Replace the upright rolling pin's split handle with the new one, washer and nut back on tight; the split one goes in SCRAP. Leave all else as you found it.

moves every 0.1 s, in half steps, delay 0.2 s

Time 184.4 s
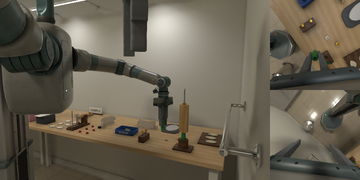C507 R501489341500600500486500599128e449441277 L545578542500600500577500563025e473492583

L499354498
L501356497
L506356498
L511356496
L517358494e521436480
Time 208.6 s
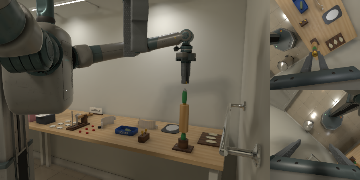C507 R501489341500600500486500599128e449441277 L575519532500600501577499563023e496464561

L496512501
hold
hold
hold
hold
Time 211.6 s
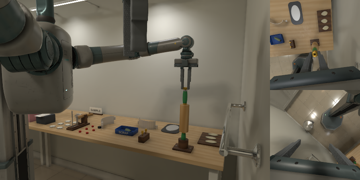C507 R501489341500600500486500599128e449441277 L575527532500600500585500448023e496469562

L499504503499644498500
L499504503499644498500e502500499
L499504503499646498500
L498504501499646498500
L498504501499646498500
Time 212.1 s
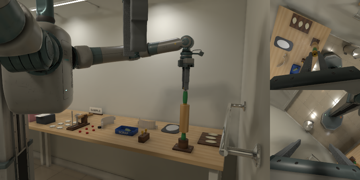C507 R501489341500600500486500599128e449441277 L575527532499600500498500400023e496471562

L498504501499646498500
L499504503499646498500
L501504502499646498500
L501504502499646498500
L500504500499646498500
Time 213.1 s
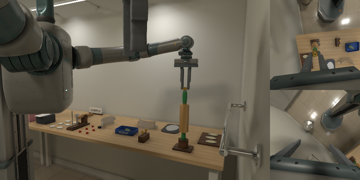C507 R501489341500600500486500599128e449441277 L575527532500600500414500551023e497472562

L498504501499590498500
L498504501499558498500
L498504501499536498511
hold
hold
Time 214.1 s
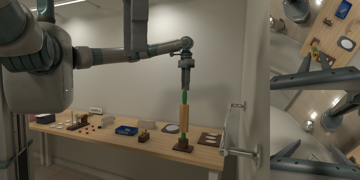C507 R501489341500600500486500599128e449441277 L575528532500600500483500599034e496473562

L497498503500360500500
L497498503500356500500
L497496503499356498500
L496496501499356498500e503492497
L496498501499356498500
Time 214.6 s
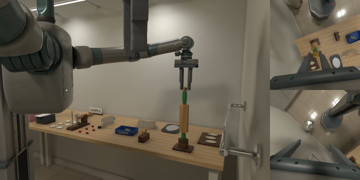C507 R501489341500600500486500599128e449441277 L575527532500600500411500546034e496472562

L496498501500356500500
L496498501500356500500
L498498501500356500500
L498498501499356498500
L496498501499356498500
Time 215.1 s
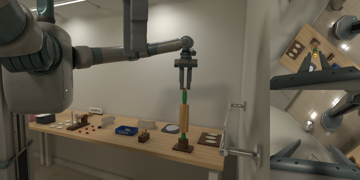C507 R501489341500600500486500599128e449441277 L575527532500600500410500456034e496471562

L496498501499356498500
L496496501499356498500
L496496501500356500500e502490495
L497496503500356500500
L497498503500356500500
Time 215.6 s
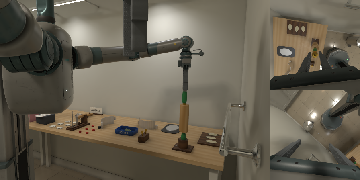C507 R501489341500600500486500599128e449441277 L575527532500600500493500400034e496471562

L497498503500356500500
L496498501499356498500
L496498501499356498500
L496498501500356500500
L496498501500356500500
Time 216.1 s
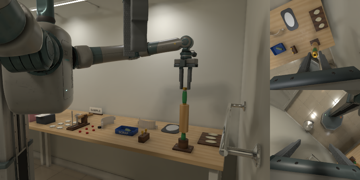C507 R501489341500600500486500599128e449441277 L575527532500600500583500444034e496469562

L498496501500360500500
L498498501500382500500e501492496
L498498501500410500500
L496498501500442500500
L496496501500466500500
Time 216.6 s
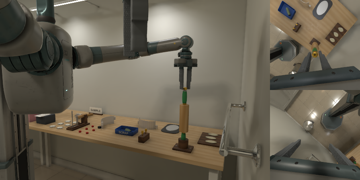C507 R501489341500600500486500599128e449441277 L575527532500600500592500540034e495469563

hold
hold
hold
L498498501500500500466
hold
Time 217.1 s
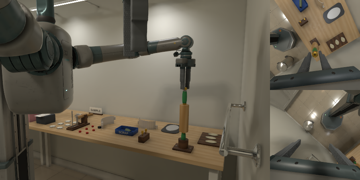C507 R501489341500600500486500599128e449441277 L575526533500600500577500563034e495468562

hold
hold
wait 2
L496498501499546498500
L496500501500592500500
L496500501500630500500
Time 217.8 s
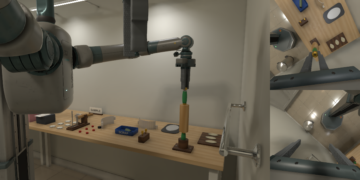C507 R501489341500600500486500599128e449441277 L575526533500600500577500563023e495468562

L498500501500640500500
L498500501500644500500
L498500501500644500500
L496500501500644500500
L496500501500644500500
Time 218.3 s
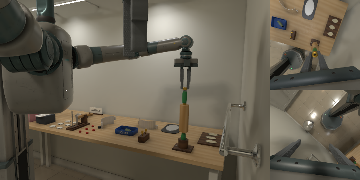C507 R501489341500600500486500599128e449441277 L575526533500600500597500476023e495469563

L496500501500644500500
L496500501500644500500e505502496
L498500501500644500500
L498500501500644500500
L499500503501644502500
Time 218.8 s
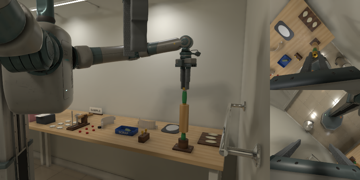C507 R501489341500600500486500599128e449441277 L575526532500600500538500408023e495470563

L497500503500644500500
L496500501500646500500
L496500501500646500500
L496500501502644499500
L498500501502644499500
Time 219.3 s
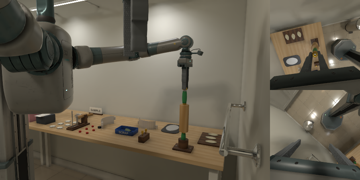C507 R501489341500600500486500599128e449441277 L575527533500600500440500420023e496471563

L498500501502644499500
L498500501500644500500e506496494
L499500503500644500500
L497500503500644500500
L496500501500644500500
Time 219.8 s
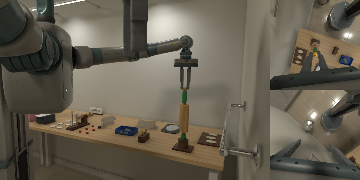C507 R501489341500600500486500599128e449441277 L575527532500600500401500513023e496472563

L496500501502640499500
L498500501502618499500
L498498501500590500500
L499498503500558500500
L499498503500534500511
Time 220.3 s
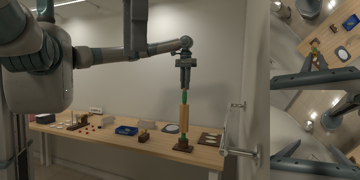C507 R501489341500600500486500599128e449441277 L575527532500600500457500591023e496472563

hold
L496498501502506499500
hold
L496498501500494500500
L496498501500454500500
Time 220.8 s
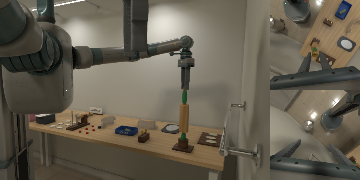C507 R501489341500600500486500599128e449441277 L575527533500600500483500599034e496472563

L498500501500408500500
L498500501500374500500
L498498501499360498500
L496498501499358498500
L496498501499356498500e503492497
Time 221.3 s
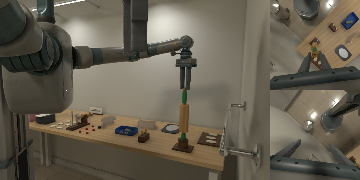C507 R501489341500600500486500599128e449441277 L575527533500600500446500584034e496472562

L496498501500356500500
L498498501500356500500
L498498501499356498500
L498498501499356498500
L496498501499356498500
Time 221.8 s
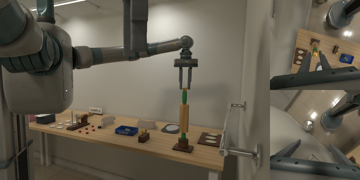C507 R501489341500600500486500599128e449441277 L575527533500600501400500496034e496471562

L496498501499356498500
L496498501499356498500
L498498501500356500500
L498498501498356501500
L498498501500356500500e502492495
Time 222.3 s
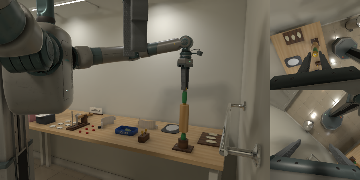C507 R501489341500600500486500599128e449441277 L575527533500600500453501412034e496471563

L498498501499356498500
L496498501499356498500
L496498501500356500500
L496498501500354500500
L498498501500354500500
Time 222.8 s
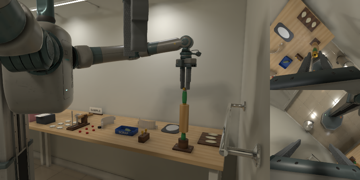C507 R501489341500600500486500599128e449441277 L575527533500600500553500415034e495470563

L498500501500356500500
L498500501500356500500e501494496
L496498501500360500500
L496498501500382500500
L496498501500412500500
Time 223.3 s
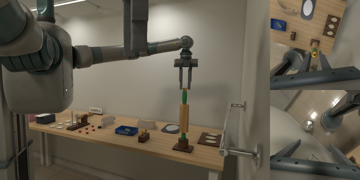C507 R501489341500600500486500599128e449441277 L575527533500600500599500514034e495469563

L498498501500444500500
L498498501500466500500
hold
hold
hold
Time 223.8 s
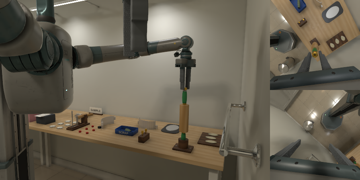C507 R501489341500600500486500599128e449441277 L575527533500600500578500562034e495468562

L496498501499500498466
hold
hold
L498498501
hold
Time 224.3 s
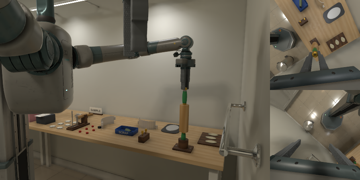C507 R501489341500600500486500599128e449441277 L575527533500600500577500563024e495468563

hold
hold
L496498501500546500500
L496498501500594500500
L496498501500630500500
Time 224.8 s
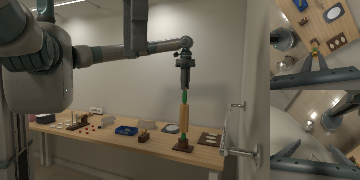C507 R501489341500600500486500599128e449441277 L575527533500600500578500563023e495468563

L498498501500640500500
L498498501500642500500
L498498501500644500500
L496498501500644500500e503502497
L496498501500644500500
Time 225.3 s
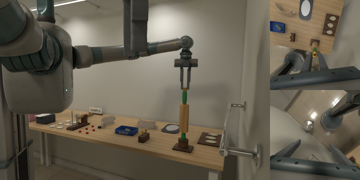C507 R501489341500600500486500599128e449441277 L575527533500600500597500477023e495469563

L496498501500644500500
L496498501502644499500
L496498501502644499500
L496498501502644499500
L498498501500646500500
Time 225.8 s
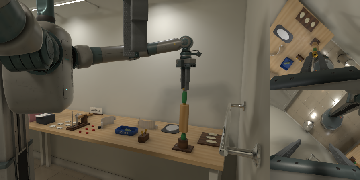C507 R501489341500600500486500599128e449441277 L575527532500600500529500404023e495470563

L498498501500646500500
L498498501500644500500
L498498501502644499500
L496498501500644500500
L496498501500644500500e504496494
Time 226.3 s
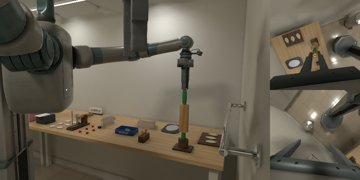C507 R501489341500600500486500599128e449441277 L575527532500600500431500427023e496471563

L497498503500644500500
L499498503500644500500
L498498501500644500500
L498498501502644499500
L496498501502644499500
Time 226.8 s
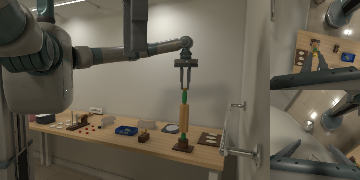C507 R501489341500600500486500599128e449441277 L575527533500600500403500523023e496471563

L496498501502640499500
L496498501500618500500
L496498501500590500500
L498498501500558500500
L498498501502534499511
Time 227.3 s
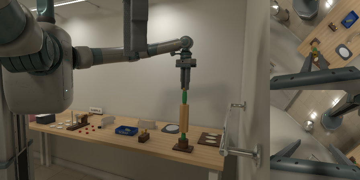C507 R501489341500600500486500599128e449441277 L575527533500600500469500595023e496473563

L498498501500516500500
hold
L496498501500502500500
L496498501500492500500
L496498501500454500500
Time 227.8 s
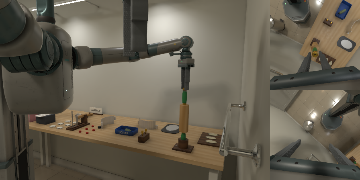C507 R501489341500600500486500599128e449441277 L575527532500600500484500599034e496473563

L496498501500408500500
L498498501500374500500
L498498501500362500500e504494494
L498498501499358498500
L496498501499356498500
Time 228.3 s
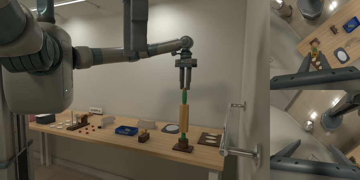C507 R501489341500600500486500599128e449441277 L575527532500600500438500578034e496473563

L496498501499356498500
L496498501500356500500
L498498501500356500500
L498500501500356500500
L498500501500356500500
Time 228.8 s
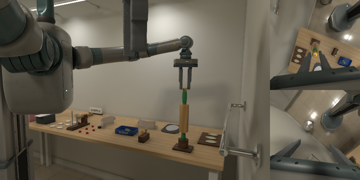C507 R501489341500600500486500599128e449441277 L575527533500600500403500476034e496472563

L496498501499356498500e503490497
L496498501499356498500
L496498501499356498500
L498498501499356498500
L498498501500356500500
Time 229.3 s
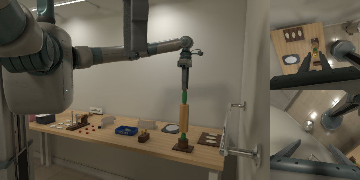C507 R501489341500600500486500599128e449441277 L575527532500600500472500404034e495470563

L498498501500356500500
L496498501500354500500
L496498501500354500500
L496498501499356498500
L498498501499356498500
